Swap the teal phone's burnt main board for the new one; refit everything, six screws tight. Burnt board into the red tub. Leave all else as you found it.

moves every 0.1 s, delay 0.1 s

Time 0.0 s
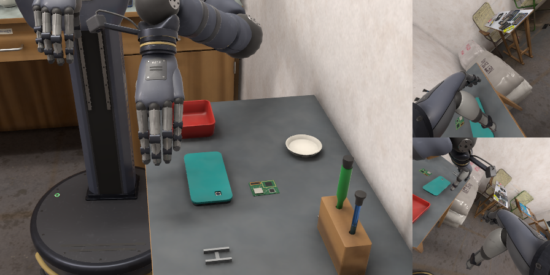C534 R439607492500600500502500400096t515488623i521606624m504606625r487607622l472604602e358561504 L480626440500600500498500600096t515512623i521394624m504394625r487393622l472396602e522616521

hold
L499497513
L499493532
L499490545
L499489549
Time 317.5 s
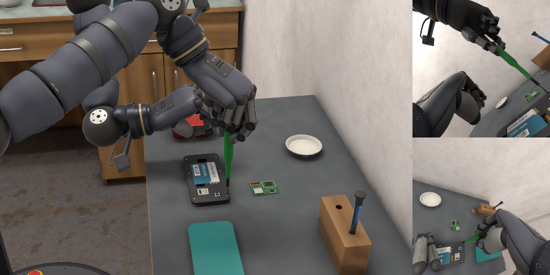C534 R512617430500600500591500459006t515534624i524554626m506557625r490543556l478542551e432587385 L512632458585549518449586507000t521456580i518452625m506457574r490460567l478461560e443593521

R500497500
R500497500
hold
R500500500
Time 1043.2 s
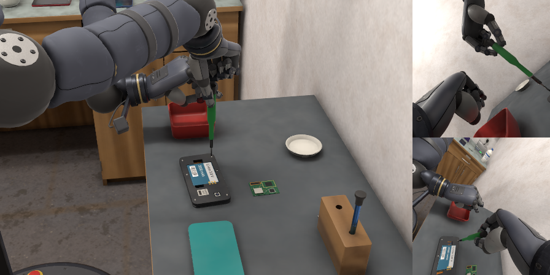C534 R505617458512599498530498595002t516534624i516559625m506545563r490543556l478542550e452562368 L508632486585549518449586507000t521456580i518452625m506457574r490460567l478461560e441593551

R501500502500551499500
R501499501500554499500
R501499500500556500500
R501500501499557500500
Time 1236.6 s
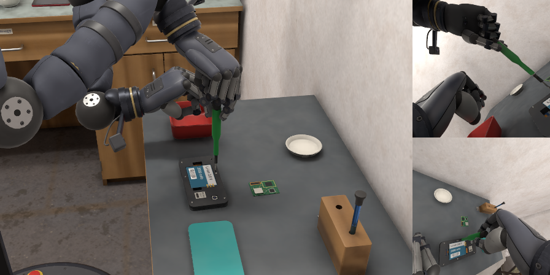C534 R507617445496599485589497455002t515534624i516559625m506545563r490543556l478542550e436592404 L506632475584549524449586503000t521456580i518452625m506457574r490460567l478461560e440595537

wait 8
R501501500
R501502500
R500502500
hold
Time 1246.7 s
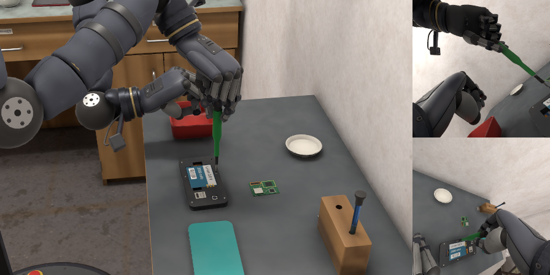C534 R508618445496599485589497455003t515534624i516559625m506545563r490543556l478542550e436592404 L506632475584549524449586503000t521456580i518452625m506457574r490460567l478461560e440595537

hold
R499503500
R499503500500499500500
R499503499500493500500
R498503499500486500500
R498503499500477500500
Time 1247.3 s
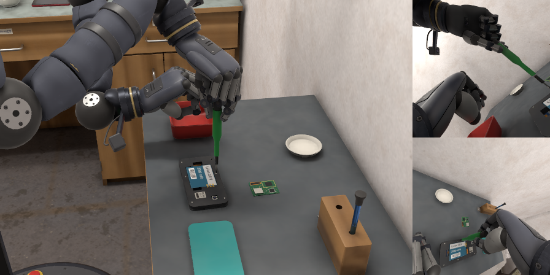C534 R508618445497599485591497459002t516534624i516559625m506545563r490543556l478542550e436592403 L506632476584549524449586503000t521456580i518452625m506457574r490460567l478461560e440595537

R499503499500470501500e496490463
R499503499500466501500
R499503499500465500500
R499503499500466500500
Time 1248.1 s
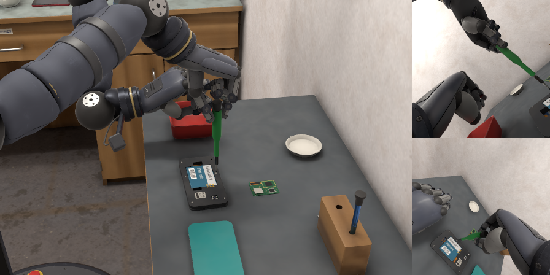C534 R507618445510599488586497551003t516534624i516559625m506545563r490543556l478542550e435578372 L506632475584549524449586503000t521456580i518452625m506457574r490460567l478461560e440595537

R500503499501480500500
R499503499500489501500
R499503500500496501500
hold
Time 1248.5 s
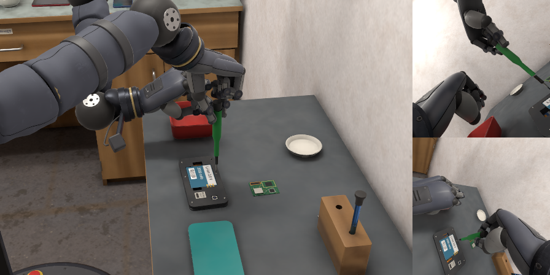C534 R507618445513599491571497570003t516534624i516559625m506545563r490543556l478542550e436574368 L506632475584549524449586503000t521456580i518452625m506457574r490460567l478461560e440595537

hold
R500503499500493500500
R500503499500485500500
R500503498500476501500
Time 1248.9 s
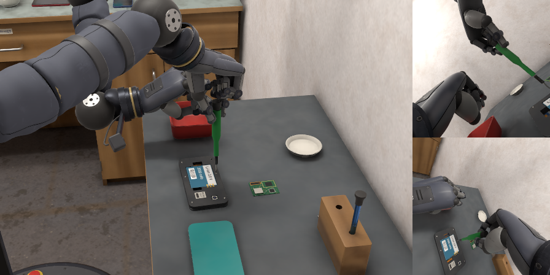C534 R507618445513599492568497573003t516534624i516559625m506545563r490543556l478542550e437573367 L506632476584549524449586503000t521456580i518452625m506457574r490460567l478461560e440595537

R500503499500470501500
R500503498500467500500
R500503498500466500500
R500503499500465500500
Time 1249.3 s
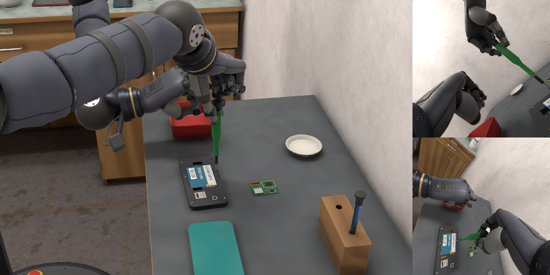C534 R507618445516599499528497596003t516534624i516559625m506545563r490543556l478542550e444563363 L506632475584549524449586503000t521456580i518452625m506457574r490460567l478461560e440595537

R500503500500465501500
R500503499500466501500
R500503499500467501500
R500503499500472500500
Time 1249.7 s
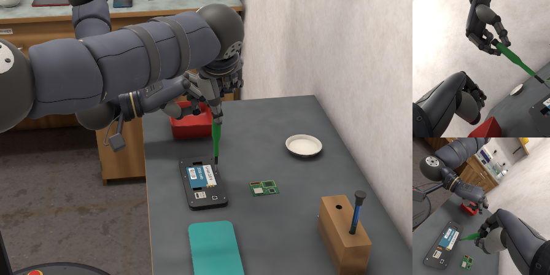C534 R507618445515599505484497599003t516534624i516559625m506545563r490543556l478542550e450561366 L506632475584549524449586503000t521456580i518452625m506457574r490460567l478461560e440595537

R500503500500480500500
R499503500500489500500
hold
hold
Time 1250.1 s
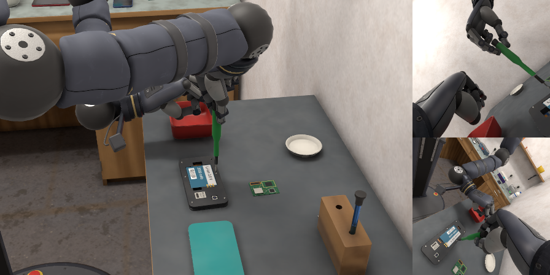C534 R507618445513599510456497590002t516534624i516559625m506545563r490543556l478542550e456561371 L506632476584549524449586503000t521456580i518452625m506457574r490460567l478461560e440595537

R500503499
R500503499499498501500
R500503499499493501500
R500503499499486500500
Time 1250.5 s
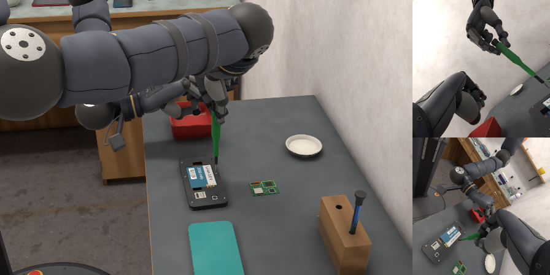C534 R507618445512599510453497588003t516534624i516559625m506545563r490543556l478542550e457561372 L506632475584549524449586503000t521456580i518452625m506457574r490460567l478461560e440595537

R500503499500477500500
R500503500500469500500
R501503500499466500500
R501503500499466500500
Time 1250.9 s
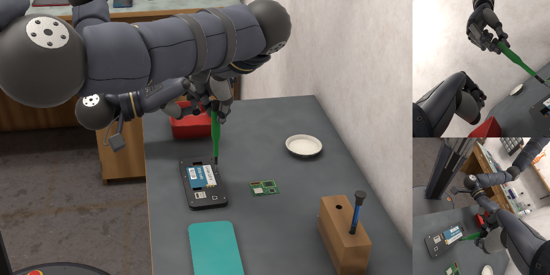C534 R507618445509599513429497571003t516534624i516559625m506545563r490543556l478542550e462560377 L506632475584549524449586503000t521456580i518452625m506457574r490460567l478461560e440595537

R501503500500466501500e522490528
R501503499500465501500
R501503499499465500500
R501503500499467500500
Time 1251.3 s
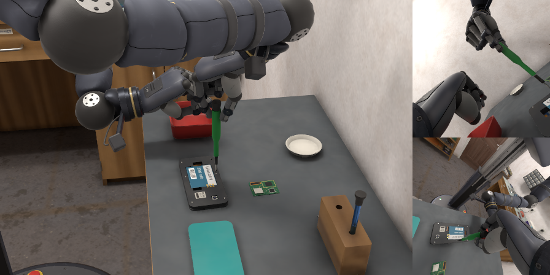C534 R507618445500599516403497522003t516534624i516559625m506545563r490543556l478542550e473556391 L506632475584549524449586503000t521456580i518452625m506457574r490460567l478461560e440595537

R500503500499473500500
R500503500499480500500
R500503499500489500500
R500503499500496500500
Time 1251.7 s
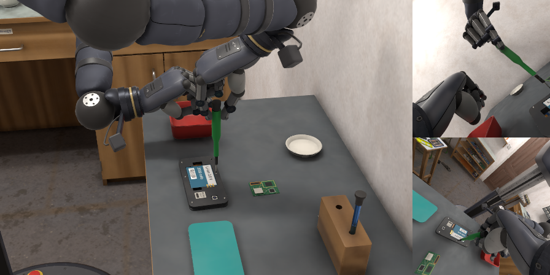C534 R507618445495599515401497487002t516534624i516559625m506545563r490543556l478542550e476554398 L506632476584549524449586502000t521456580i518452625m506457574r490460567l478461560e440595537

hold
hold
R500501500
R500500501
R500498500e503495499
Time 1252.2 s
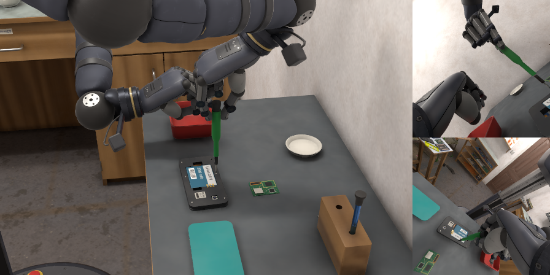C534 R507618445495599515401497486003t516534624i516559625m506545563r490543556l478542550e476554398 L506632475584549524449586503000t521456580i518452625m506457574r490460567l478461560e440595537

R500496500500501500500e503492497
R501496500500511501500e501494493
R500498500499524501500e495500485
R499500499499539501500
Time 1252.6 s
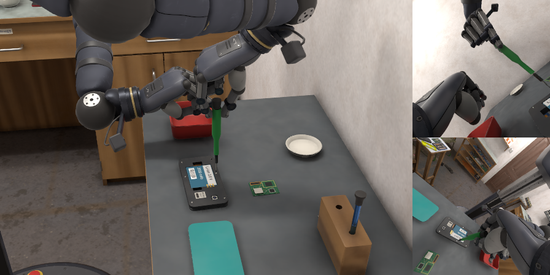C534 R507617445495599515400497492003t516534624i516559625m506545563r490543556l478542550e477552396 L506632476584549524449586503000t521456580i518452625m506457574r490460567l478461560e440595537

R499501500500550500500
R499500499501555500500
R498499499501556500500
R498499500500557499500
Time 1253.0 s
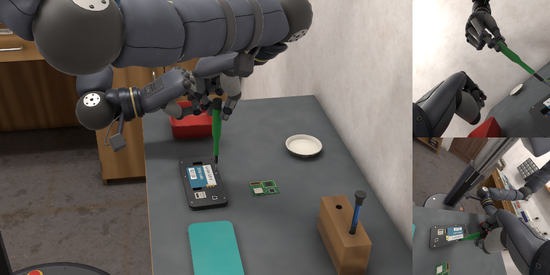C534 R508617445505599514417496556003t516534624i516559625m506545563r490543556l478542550e467556381 L506632475584549524449586503000t521456580i518452625m506457574r490460567l478461560e440595537

R498500501500556499500
R499500501501553499500e468500467
R499500502501549499500e470504476
R499499502501546499500e468519489
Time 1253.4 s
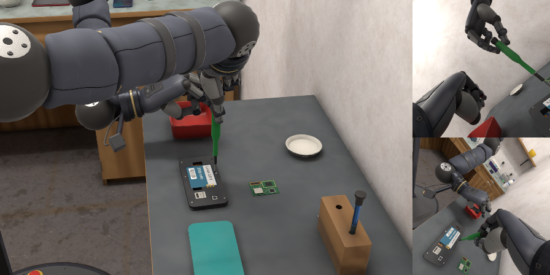C534 R507617445513599505484497599003t516534624i516559625m506545563r490543556l478542550e452558365 L506632475584549524449586503000t521456580i518452625m506457574r490460567l478461560e440595537

R499499502501544500500e469527499
R499500502500544500500
R500500502499547499500
R501499502500550499500t501518494
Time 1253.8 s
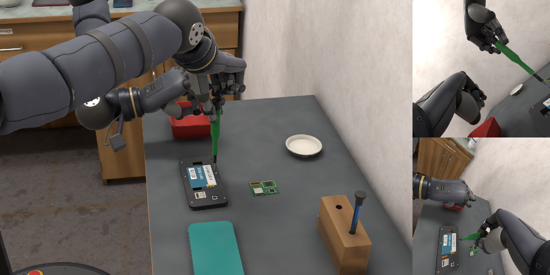C534 R507617445513599496548497588003t516534624i516559625m506545563r490543556l478542550e440567363 L506632475584549524449586503000t521456580i518452625m506457574r490460567l478461560e440595537

R502499502500553499500
R502500502499556499500
R501500501499557499500
R501500501499556500500
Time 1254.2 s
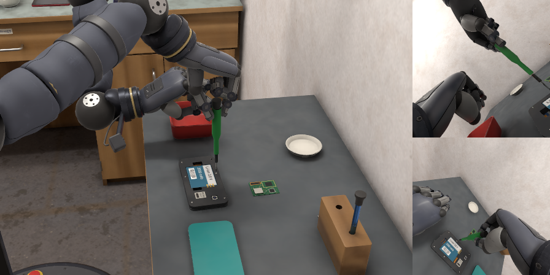C534 R507617445508599488595496529003t515534624i516559625m506545563r490543556l478542550e434583378 L506632475584549524449586503000t521456580i518452625m506457574r490460567l478461560e440595537

R500499501499548500500
R500499501498536500500
R500500501498521501500
R500501500499508501500
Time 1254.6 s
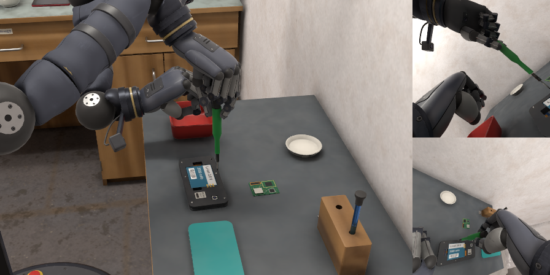C534 R507617445499599486592496462003t515534624i516559625m506545563r490543556l478542550e435592401 L506632476584549524449586502000t521456580i518452625m506457574r490460567l478461560e440595537

hold
hold
R500501500
R500501501
